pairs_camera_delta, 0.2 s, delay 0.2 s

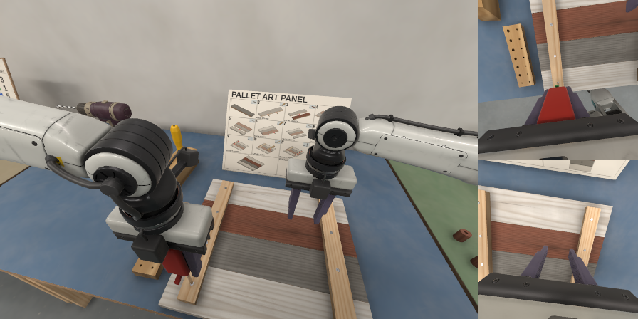R 166 144 493, 0 76 64, 98 14 -16, 54. L -104 196 355, 0 77 64, 98 11 -13, 42. Base. Head 0 40. Camera 516, 0 -77 -64

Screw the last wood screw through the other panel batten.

R: position x=+0 y=+0 z=+1 rotation rx=-0.1 ry=+0.0 rz=+0.0 | L: position x=-8 y=-14 z=-3 rotation rx=-0.1 ry=-1.4 rz=-1.1 grip=-10 | base forward=+0 left=+0 turn_left=+0.0 | head pan=-0.1 tilt=+0.0
